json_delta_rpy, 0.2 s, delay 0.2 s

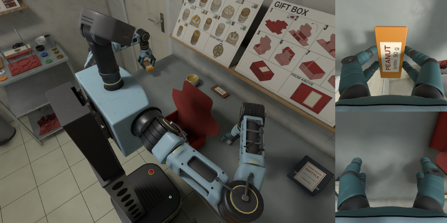R 371 -346 971, 0 0 -100, 0 100 0, 112, tips 19 -66 131, 19 66 131, -19 66 131, -19 -67 131. L 463 509 893, 0 0 -100, -98 21 0, 46, tips 19 30 130, 19 -32 131, -19 -32 131, -19 31 131. Base. Camera -91 -538 1703, 36 56 -75, 79 -60 -6

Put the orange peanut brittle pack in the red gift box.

{"right": {"position": {"x": 0.3, "y": 3.2, "z": 1.0}, "rotation": {"roll": -0.1, "pitch": 0.0, "yaw": 0.0}}, "left": {"position": {"x": 0.1, "y": 2.8, "z": -1.8}, "rotation": {"roll": -0.2, "pitch": 0.0, "yaw": 0.0}, "grip": 0.29}, "base": {"forward": -0.5, "left": -17.6, "turn_left": 0.0}}
